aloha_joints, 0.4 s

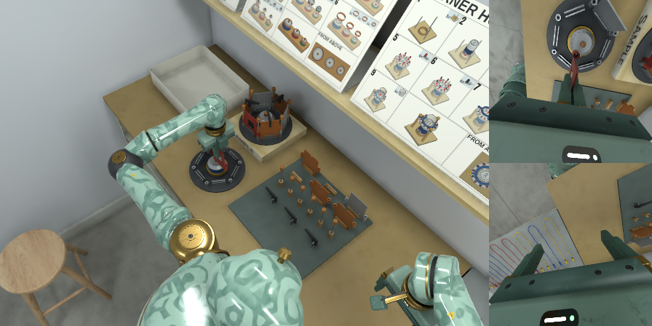R joints 133 28 -94 104 -96 116 -142, 402 -89 323, 0 0 -100, 0 100 0, 110. L joints 103 110 -85 107 134 -123 -40, 276 588 164, 0 -1 -100, 98 18 0, 2. Torso joints 302. Base. Camera 21 -150 1169, 25 53 -81, 90 -45 -1
[1.794, 1.925, -1.484, 1.869, 2.339, -2.139, -0.703, 0.02, 2.320, 0.487, -1.633, 1.824, -1.676, 2.027, -2.474, 1.00, 0.302, 0.000, 0.000, 0.000]

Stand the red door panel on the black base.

[1.885, 2.083, -1.653, 1.831, 2.189, -2.028, -0.961, 0.00, 2.318, 0.487, -1.635, 1.824, -1.677, 2.025, -2.474, 1.00, 0.303, 0.000, 0.000, 0.000]
